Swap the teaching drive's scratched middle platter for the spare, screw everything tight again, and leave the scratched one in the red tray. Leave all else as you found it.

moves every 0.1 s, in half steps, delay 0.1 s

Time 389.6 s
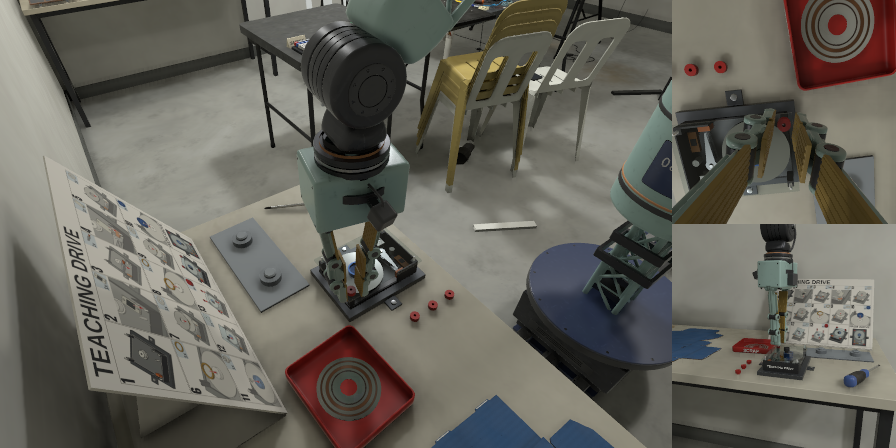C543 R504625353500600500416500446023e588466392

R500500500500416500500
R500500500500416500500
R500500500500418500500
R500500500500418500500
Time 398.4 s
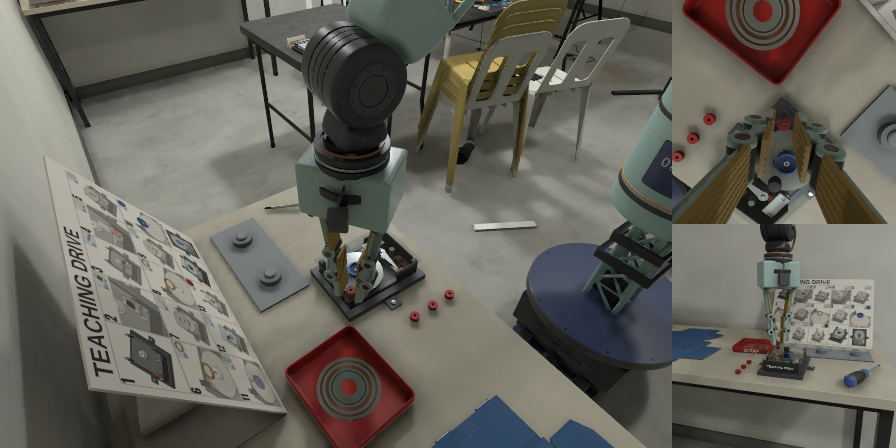C543 R504625353500600500403500523023e588466392

R500500500500418500500
R500500500500418500500
R500500500500418500500
R500500500500418500500
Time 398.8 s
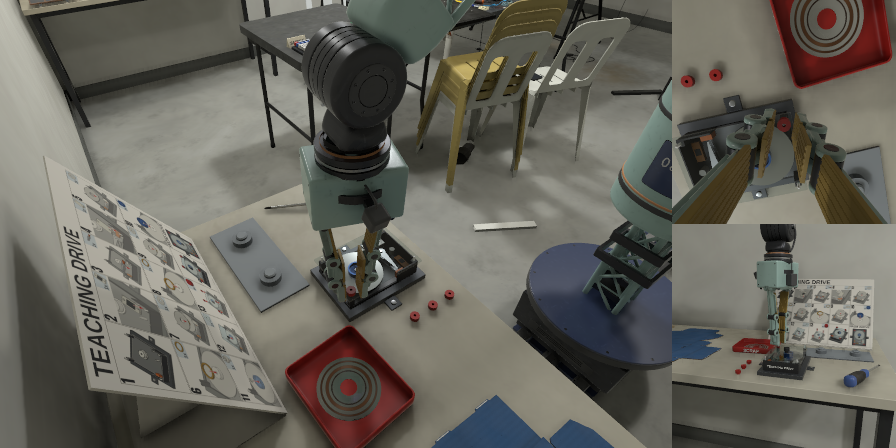C543 R504625353500600500407500463023e588466392

R500500500500418500500
R500500500502418500500
R500500500502418500500
R500500500500418500500
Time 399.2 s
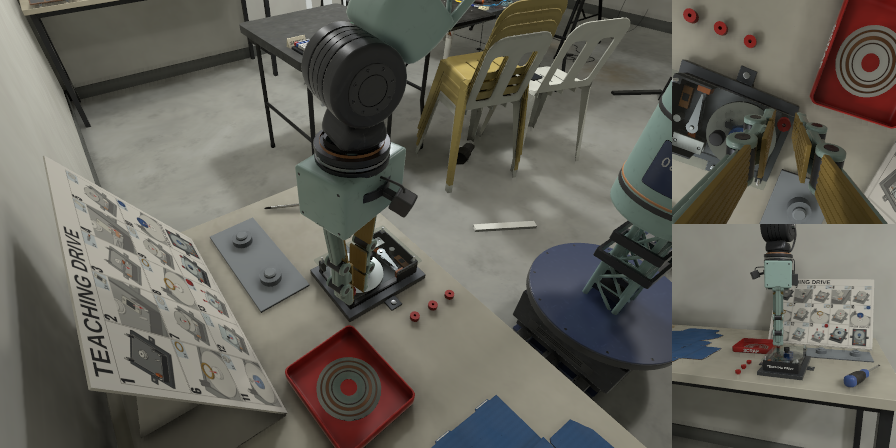C543 R504625353500600500445500416023e588466392

R500500500500420500500
R500500500500420500500
R500500500500418500500
R500500502500418500500
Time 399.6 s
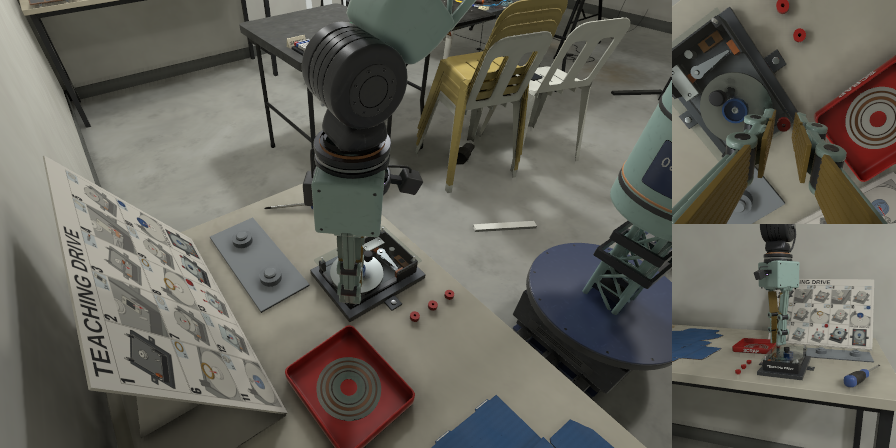C543 R504625353500600500502500400023e588466392

R500500500500418500500
R500500500500418500500
R500500500500420500485
R500500500500446500500
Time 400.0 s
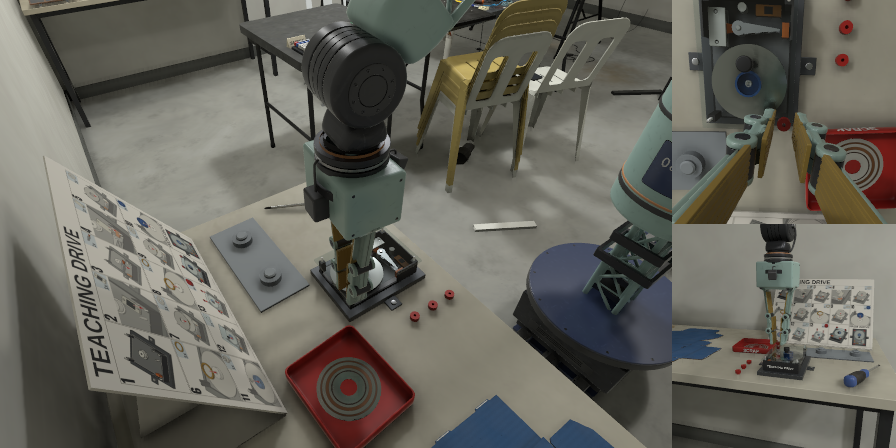C543 R504625353500600500559500419023e588466392

R500500500502478500500
hold
R500500500500504500500
R500500500500528500500
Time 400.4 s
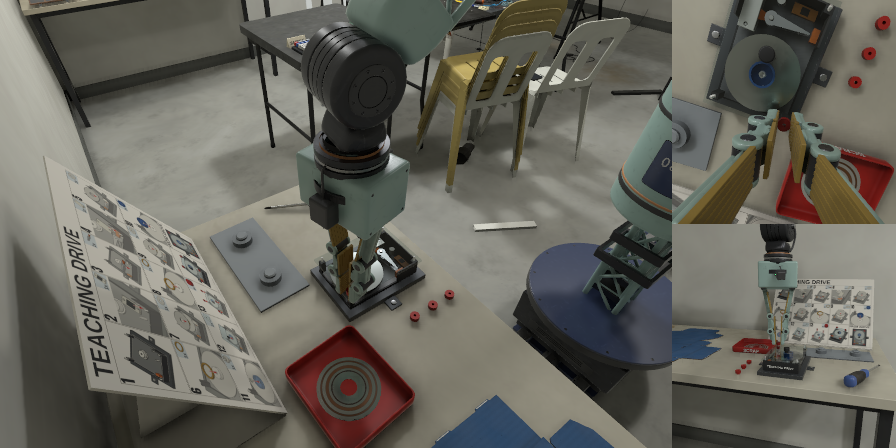C543 R504625353500600500572500431015e588466392

R500500500500560500500
R500500500500578500500
R500500500500582500500
R500500500500582500500
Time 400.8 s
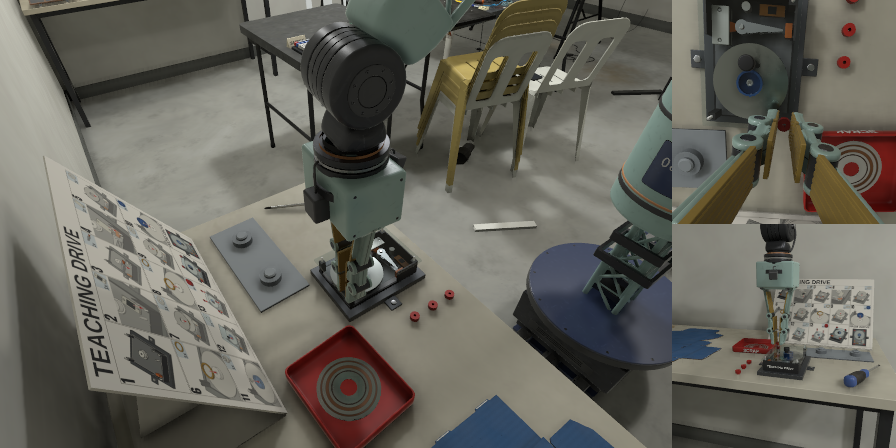C543 R504625353500600500535500406015e588466392

R500500500500582500500
R500500500500582500500
R500500500500582500500
R500500500500582500500
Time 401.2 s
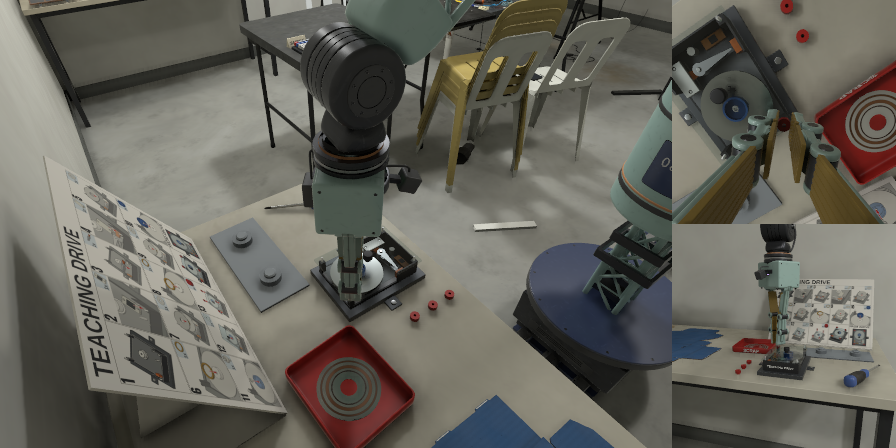C543 R504625353500600500475500403015e588466392

R500500500500582500500
R500500500500582502500
R500500500500580502500
R500500500500580500500
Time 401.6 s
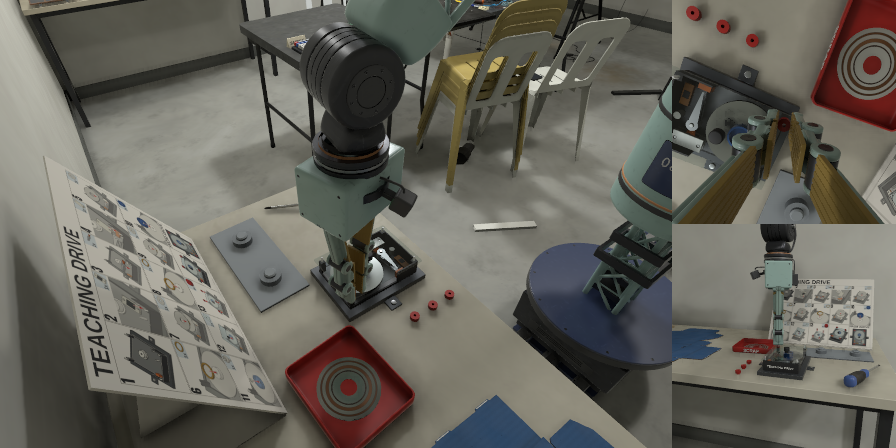C543 R504625353500600500424500435015e588466391

R500500500498582500500
R500500500498584500500
R500500500500584500500
R500500500500584500500
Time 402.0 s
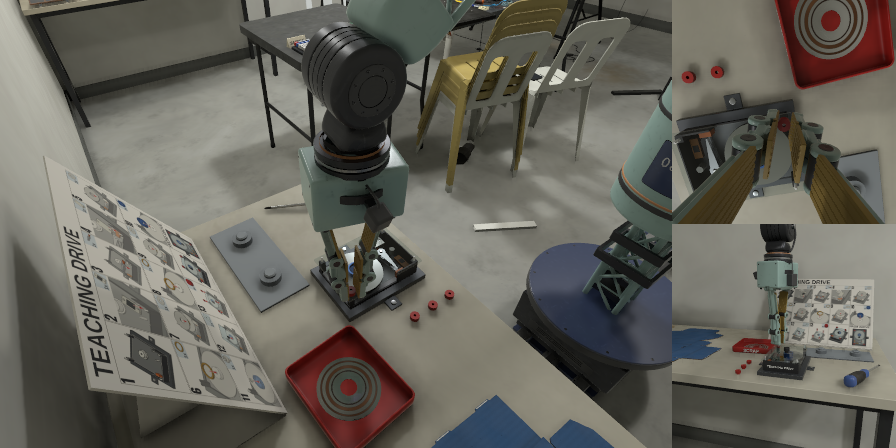C543 R504625353500600500401500489015e588466392

R500500500500584500500
R500500500500582500500
R500500500500582500500
R500500500500584500500
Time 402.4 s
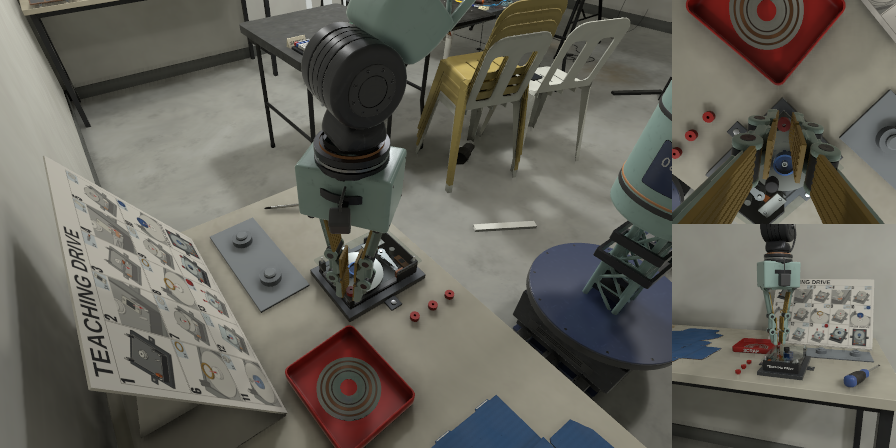C543 R504625353500600500412500547015e588466392

R500500500500574502500
R500500500500542500500
R500500500500516500513
hold
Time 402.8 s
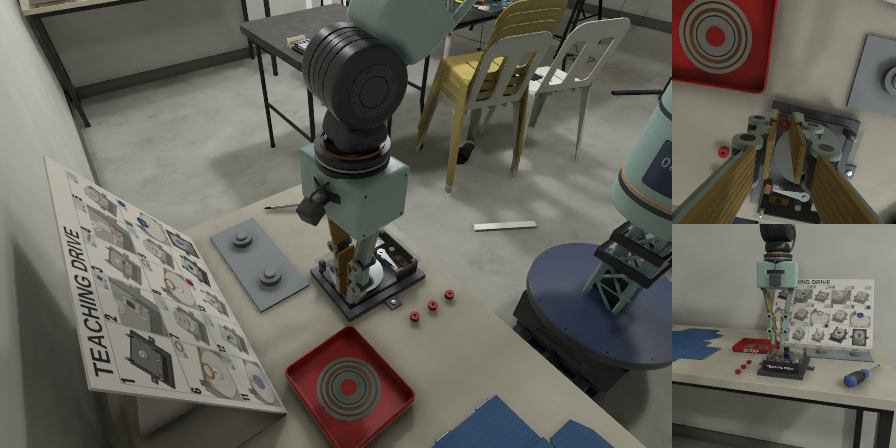C543 R504625353499600500439500579015e588466392

hold
hold
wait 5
R500502500
hold
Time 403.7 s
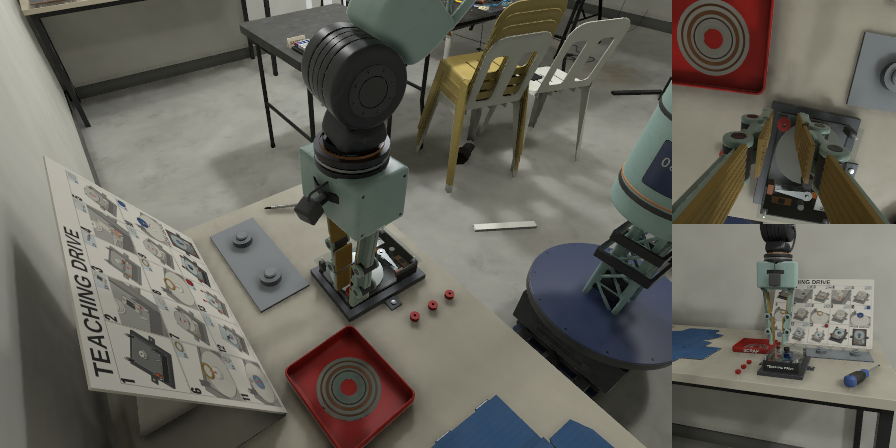C543 R504625353500600500440500580028e588466392

hold
hold
R506478500500484500500
R514460501500466500500
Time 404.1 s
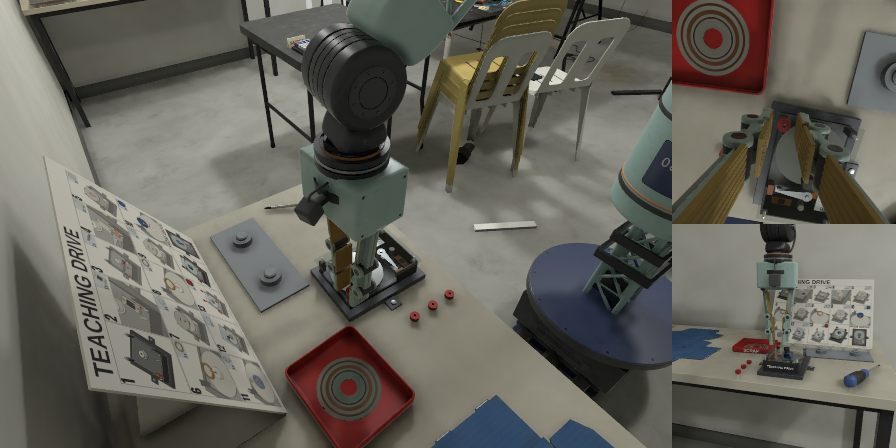C543 R505624353500600500436500577028e588465392

R532462500500446500500
R546488499500428498500
R552500500500420498500
R550500502502418498500
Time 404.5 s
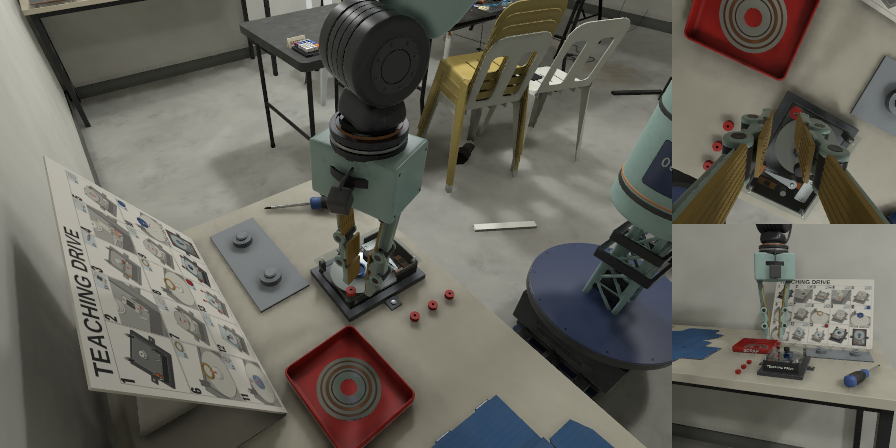C543 R512619353499600500411500545028e594457392

R548498502502418498500
R546500499500418498500
R544500501500418498500
R544500501500418498500
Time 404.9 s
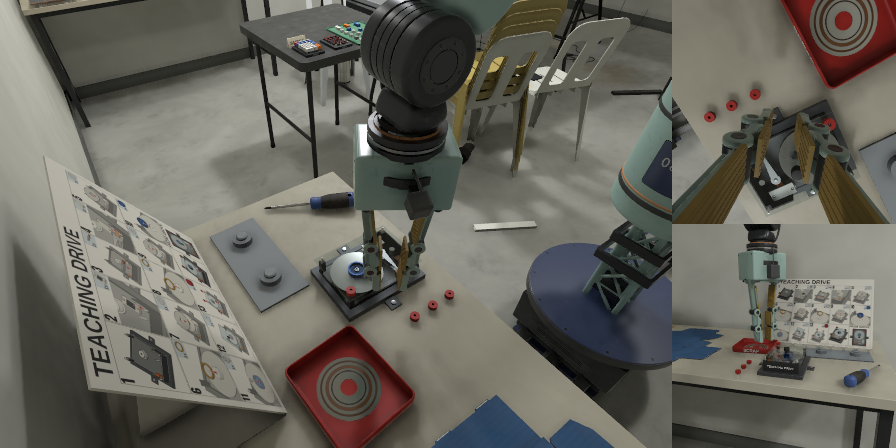C543 R522619353499600500401499486028e599452392

R546502501502418498500
R546500501502418498500
R546504499500418498500
R544516501500418498500
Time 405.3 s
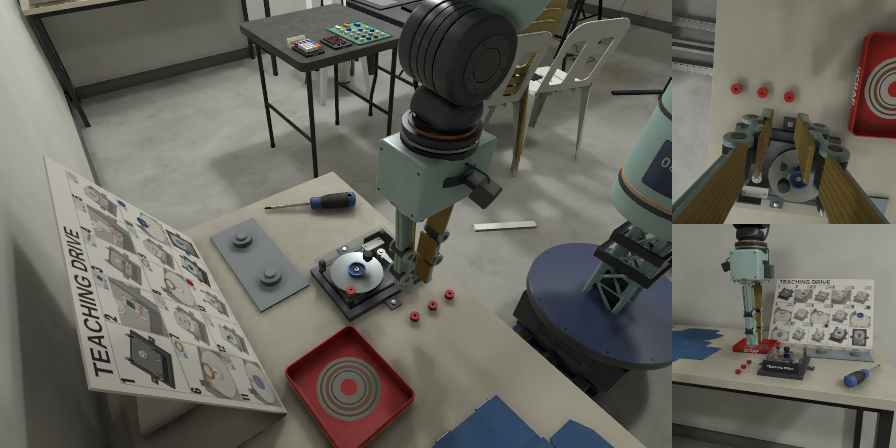C543 R532619353499600500427499431028e603447391

R538530503502418498500
R530540500502422498500
R516544499500438498500
R508542501500458498500
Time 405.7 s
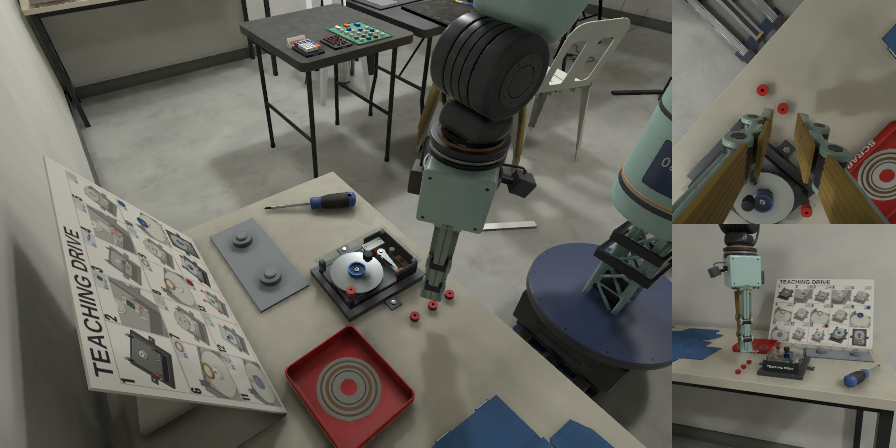C543 R539626353499600500477500403028e603449388

R502526502500478498500
hold
hold
hold
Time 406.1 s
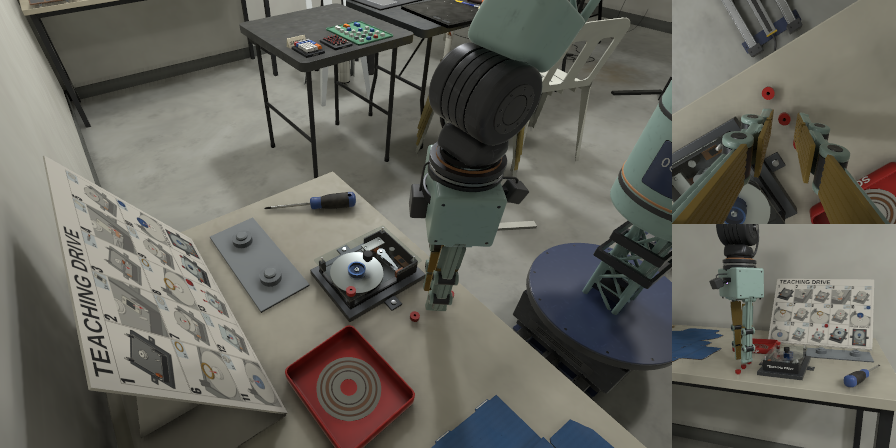C543 R539631354500600500492500400028e601451388

R500516498
R500530498
R500532500
R502520500
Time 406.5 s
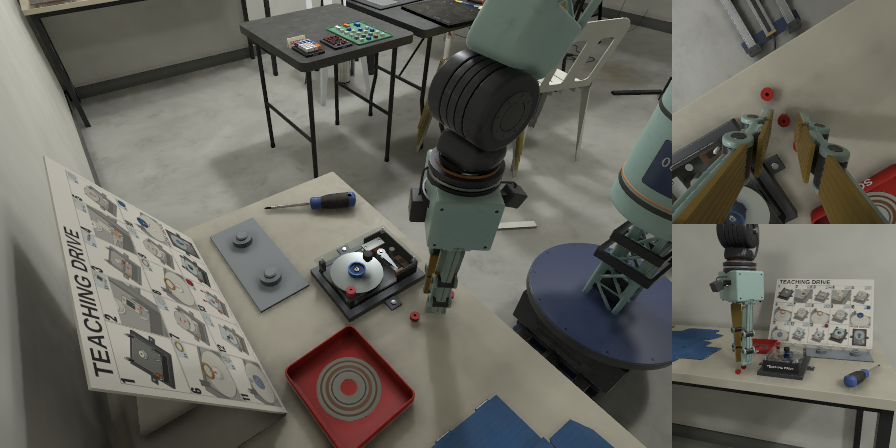C543 R539635353500600500491500400028e599455386

R502508500
hold
hold
R500500500500500500480
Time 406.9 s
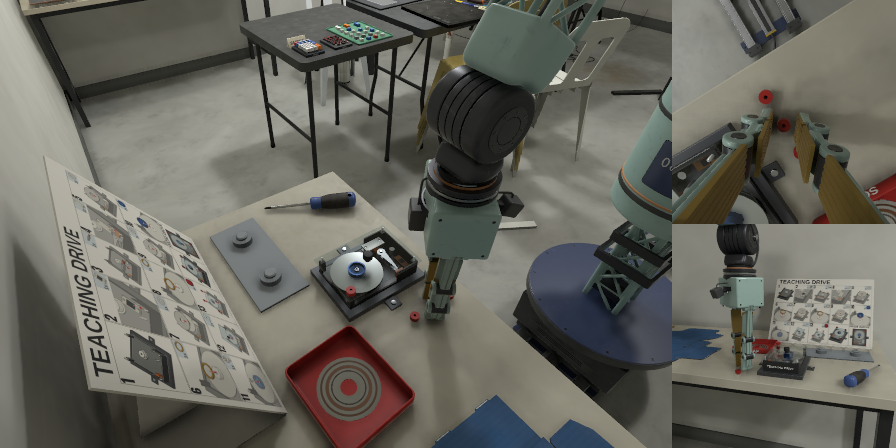C543 R540637353500600500491500400028e599455386

hold
hold
hold
hold
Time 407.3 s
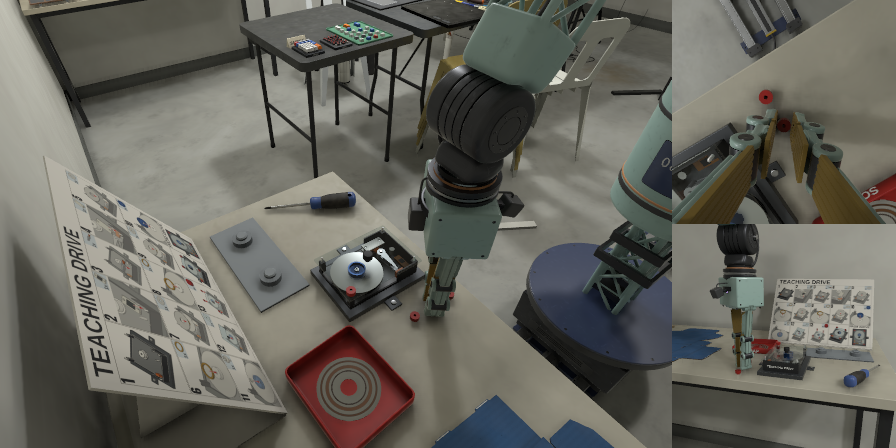C543 R540637353500600500491500400015e599455386

hold
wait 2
R498476502500482500500
R498450504500462500500
R495436512500444500500
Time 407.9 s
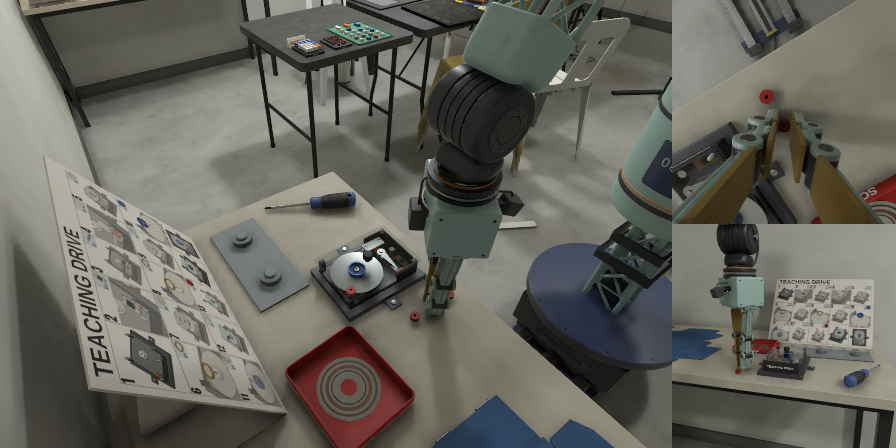C543 R539634354500600500500500400015e601452388

R491442519500430500500
R484454529500424498500
R481464537502426498500
R479478541502426500500
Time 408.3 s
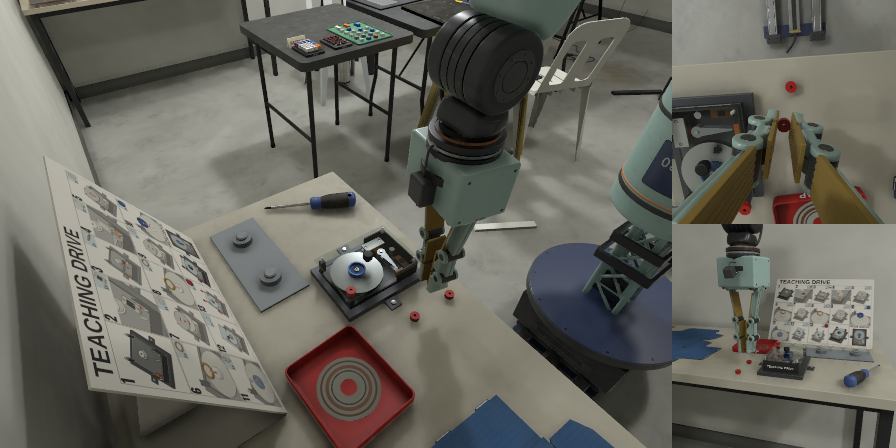C543 R537622358500600500549500413015e603445394

R479486543502426500500
R477494544500426500500
R477498542500426500500
R477500544502426500500
